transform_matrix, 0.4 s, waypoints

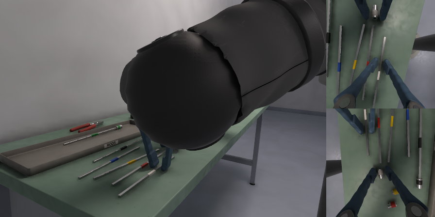R 489 10 820, -2 26 -97, 100 9 0, 28. L 454 150 816, -1 -21 -98, -100 3 0, 17. Camera 189 665 1067, 44 -88 -18, -89 -46 4
right matrix: -0.084 0.996 -0.025 0.489 0.962 0.087 0.259 0.010 0.261 -0.002 -0.965 0.820; gripper: 0.028
left matrix: -0.029 -1.000 -0.008 0.454 -0.978 0.030 -0.206 0.150 0.206 0.002 -0.978 0.816; gripper: 0.017

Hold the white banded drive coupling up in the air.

right matrix: -0.085 0.996 -0.024 0.488 0.962 0.089 0.259 0.009 0.260 -0.001 -0.965 0.817; gripper: 0.000
left matrix: -0.028 -1.000 -0.006 0.454 -0.978 0.029 -0.206 0.149 0.206 0.000 -0.978 0.813; gripper: 0.009
